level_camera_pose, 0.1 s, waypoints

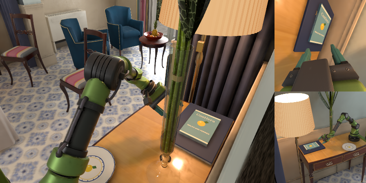R 154 492 607, 75 64 -16, 66 -74 12, 70. Camera 626, 1 55 83, 100 -1 0
R539623402575564484566426512070

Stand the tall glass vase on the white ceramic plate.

R531618394575562477566433533077
